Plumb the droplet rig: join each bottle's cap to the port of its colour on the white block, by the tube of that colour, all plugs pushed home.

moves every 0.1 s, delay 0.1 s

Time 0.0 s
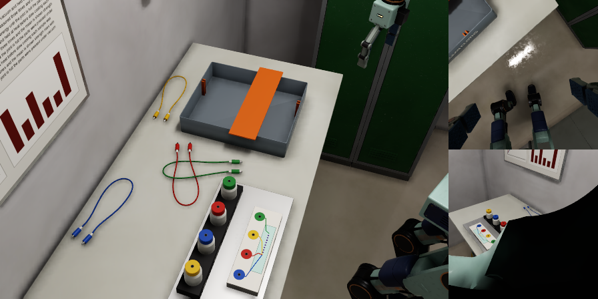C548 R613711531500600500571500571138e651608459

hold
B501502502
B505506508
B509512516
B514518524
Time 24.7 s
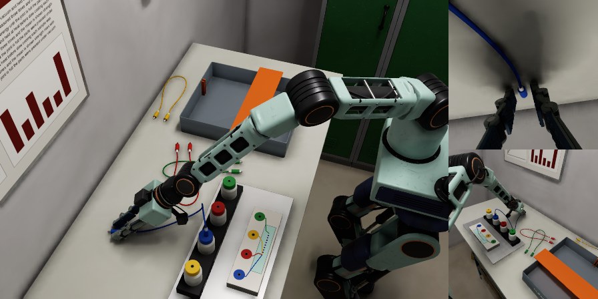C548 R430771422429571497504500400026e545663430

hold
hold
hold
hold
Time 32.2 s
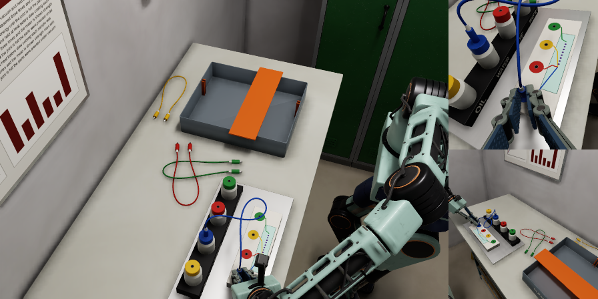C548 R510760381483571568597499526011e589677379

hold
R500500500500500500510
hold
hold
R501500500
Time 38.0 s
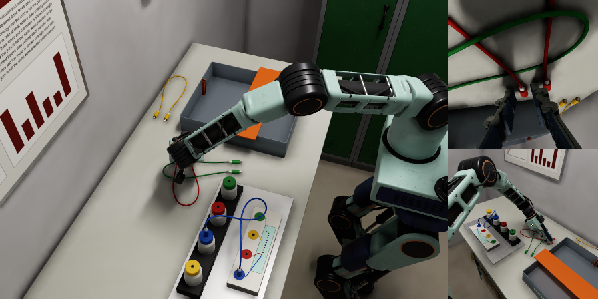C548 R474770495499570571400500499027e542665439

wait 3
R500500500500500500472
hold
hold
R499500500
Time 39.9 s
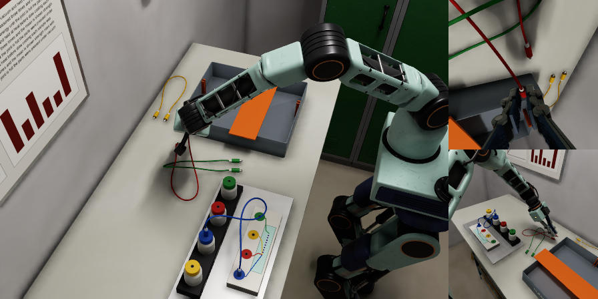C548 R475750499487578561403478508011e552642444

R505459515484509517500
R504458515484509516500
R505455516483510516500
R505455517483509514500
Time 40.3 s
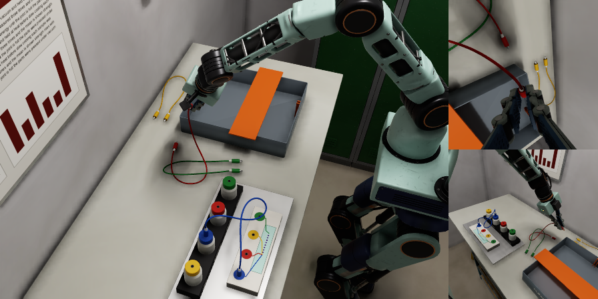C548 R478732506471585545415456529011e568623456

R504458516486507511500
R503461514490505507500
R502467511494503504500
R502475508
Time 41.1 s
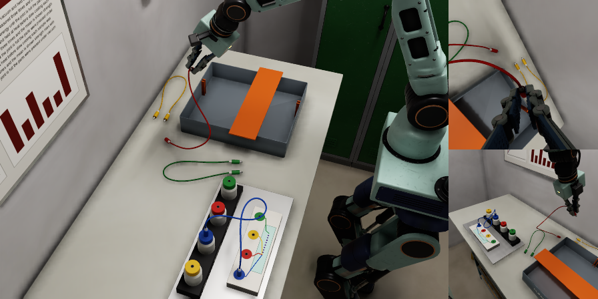C548 R480706515459587529429450550011e586612469

hold
hold
hold
hold
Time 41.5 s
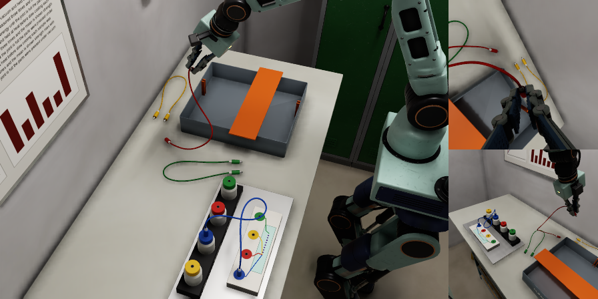C548 R480706515459587529429450550011e586612469

hold
hold
R502501489500500501500
R504501477499502501500
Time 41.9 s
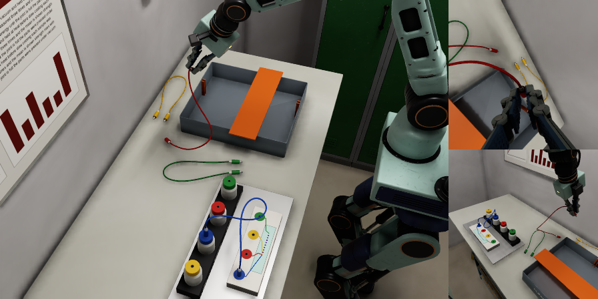C548 R480706515459587529429450550011e586612469

R507501466498507503500
R509502460495512506500
R510504458492518509500
R509504458490522511500
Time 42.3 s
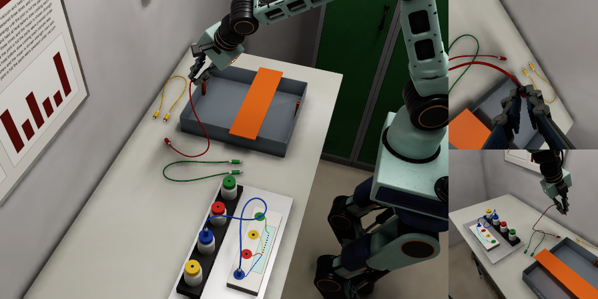C548 R483707501457585530437448558011e590610462

R509506457489523512500
R510507456489522512500
R511509455489521512500
R511510454489521512500
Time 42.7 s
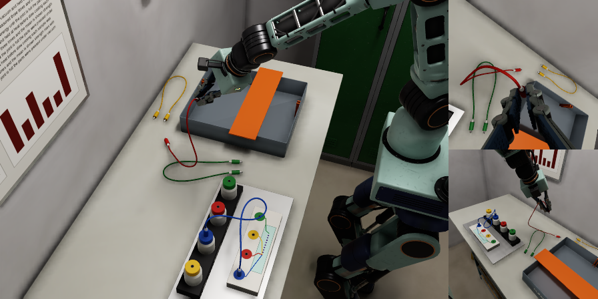C548 R487710482452582532470450581011e595608453

R511512454489520512500e507502474
R511514453488520511500
R511515452488519512500
R511517453488519512500
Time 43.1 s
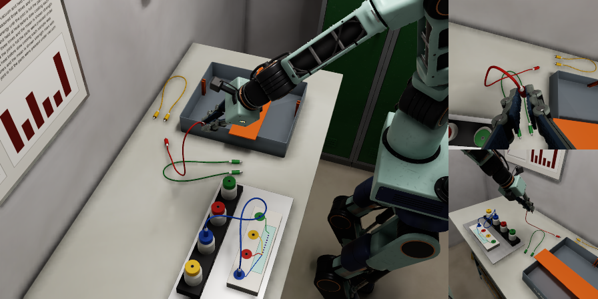C548 R491715462448578534505462593011e599609442

R511519454488518512500
R511520454488518512500
R511523454487518512500
R510526457488516511500
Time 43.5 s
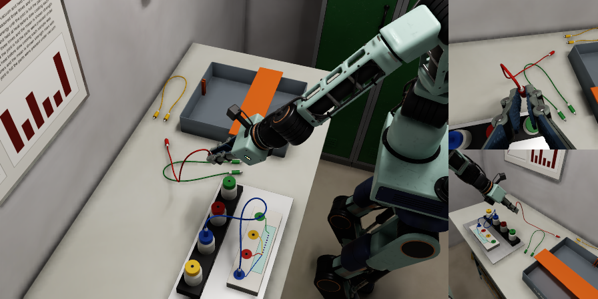C548 R496723442443574537536482592011e600613427

R508527465491511508500
R506526472494507505500
R504522483
R502517492499501501500
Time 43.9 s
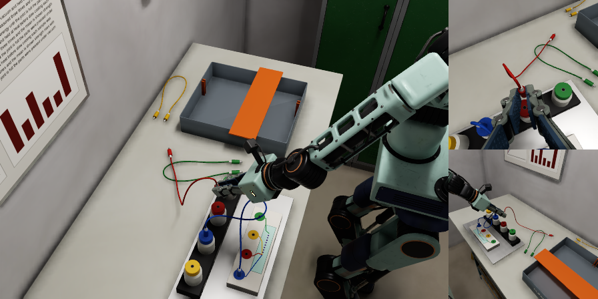C548 R499734425441571538553499585011e602622409

R501509497
hold
hold
R500500501
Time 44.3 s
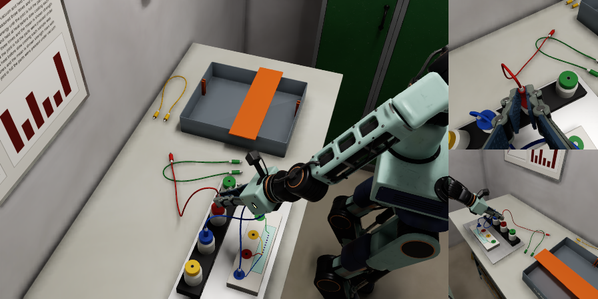C548 R499739423440571538554500584011e601626405

R500501500
R500504501500500499500
R500508502500500498500
R499508502
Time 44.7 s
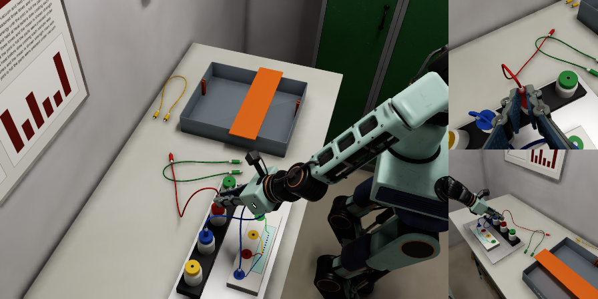C548 R500739423441571538554500584011e601626405

R500506500
R500505500
R500505500
R500505500499502499500
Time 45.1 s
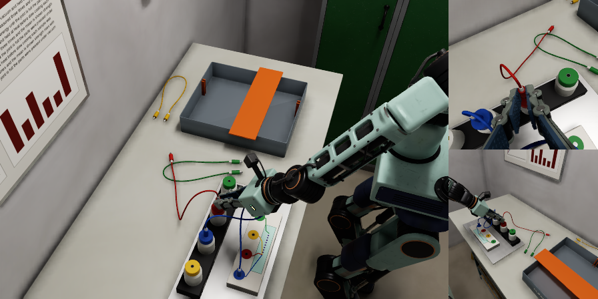C548 R499742424442572538554500584011e599628404

R500505499499504499500
R500507499499505498500
R500509499499506498500
R500511500499506498500
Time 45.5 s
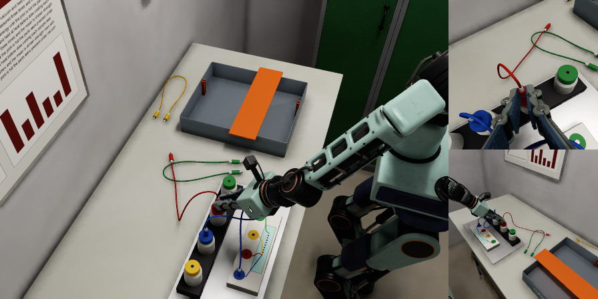C548 R499744424444572540558500581011e597629403

R501513500499506498500
R501514500499507497500
R501515501498507496500
R501514501498506497500
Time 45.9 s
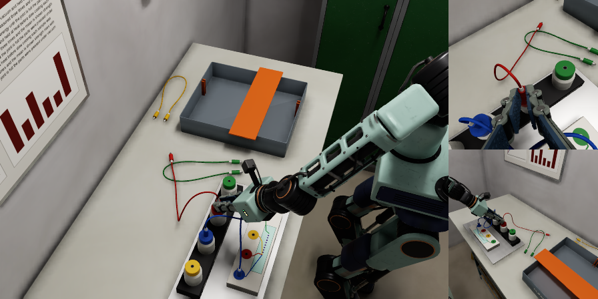C548 R499745423449573546566500575011e594631403

R501514501498506497500
R501514501499507497500
R501514501499506497500
R501509500499504499500
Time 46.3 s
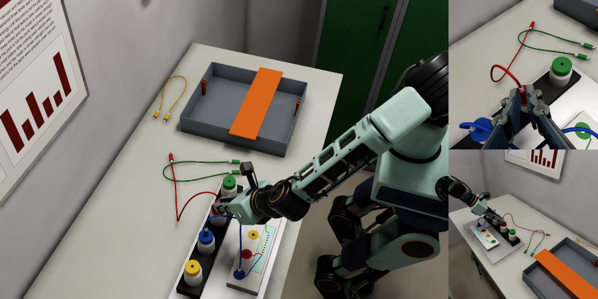C548 R499745423453573550573499569011e591632402

R500503500500502500500
R500500500500501500500
R500497500500501501500
hold
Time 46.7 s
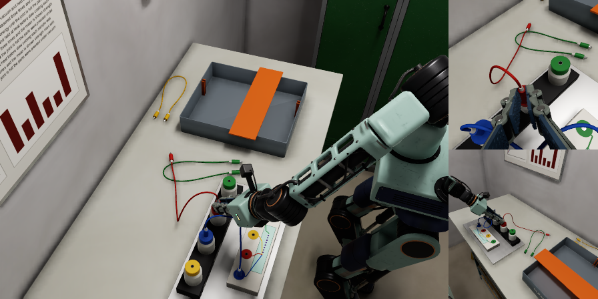C548 R499745423455572552575499566011e591633402

hold
R501500500500500500500
hold
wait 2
R500500500
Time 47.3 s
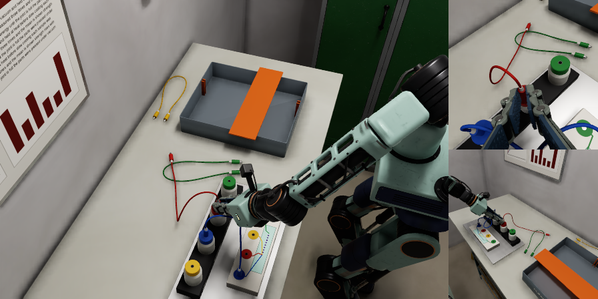C548 R499745423455572552575500566011e591633402

hold
hold
hold
R500500500500500500510
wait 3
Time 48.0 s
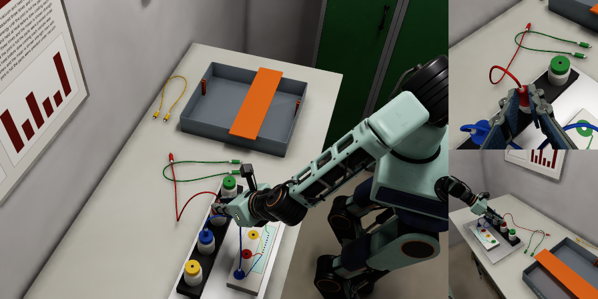C548 R499745423455572552575500566022e591633402

hold
R502495498
R505486494
R509478490498500498500
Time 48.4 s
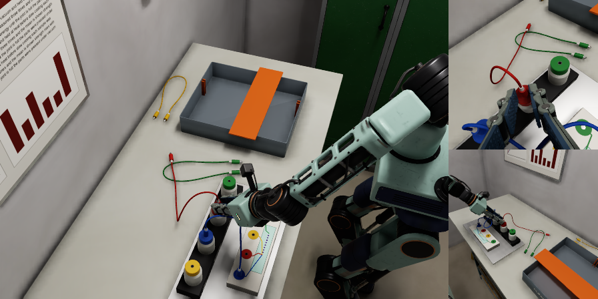C548 R499744422455572552575500566021e592633402

R511474487494500495500
R511474489489501490500
R510476490485501486500
R507478492485500486500
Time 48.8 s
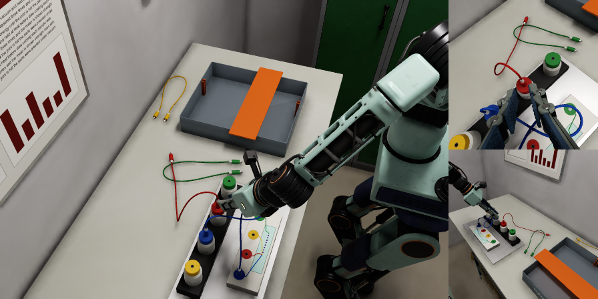C548 R504733417463582543576500565021e594623412

R505481493486500488507
R504484494490500491500
R503487497495500495500
R501491498498500498500
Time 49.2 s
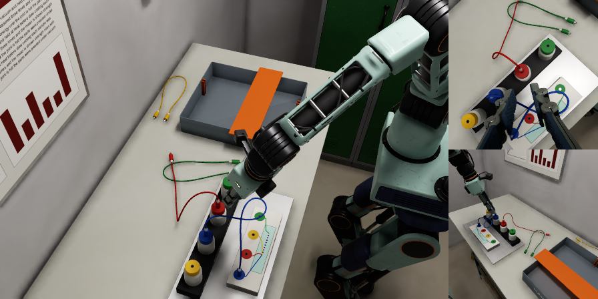C548 R506725414476593527575500566028e592616426

R500496499499500499500
hold
hold
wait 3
B500495500
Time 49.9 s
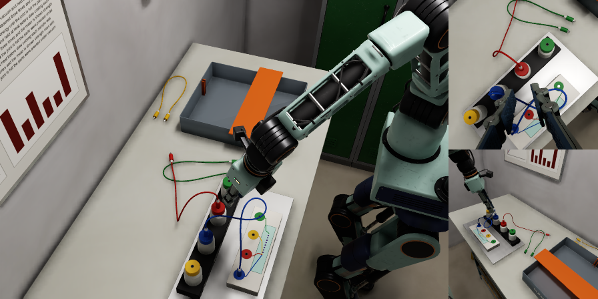C548 R506723414478594526575500566028e592615428

B500488500
B500480500
B500474500
B501470500
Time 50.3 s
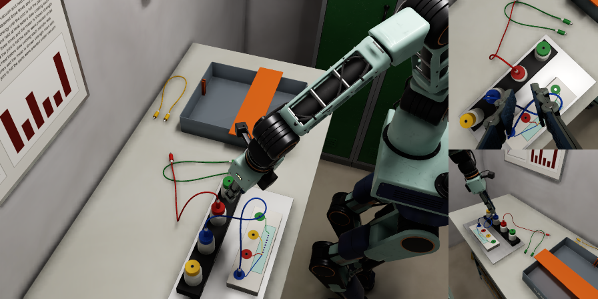C548 R508723418478594526575500566028e594615432

B501469500
B500469500
B500473500
B500478500
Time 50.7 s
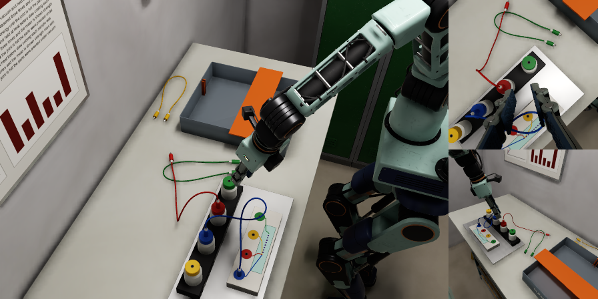C548 R512723431478594526575500566028e598615445

B500486500
B500493500
hold
hold
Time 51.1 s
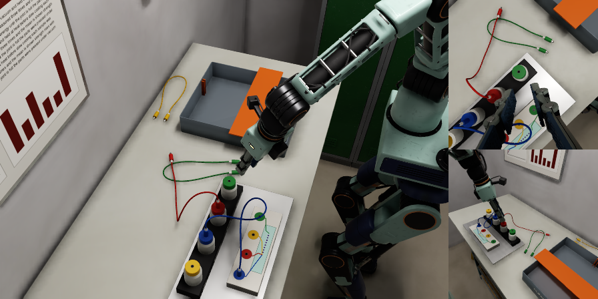C548 R515723438478594525575500566028e600615452

hold
hold
R494500505502496499500
R489499510504491497500
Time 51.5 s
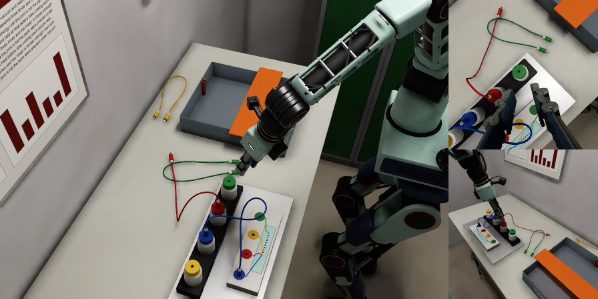C548 R515723437478594526575500566028e600615452

R486500512507485495500
R486502512510479493500
R485503512511476491500
R485504512512474490500
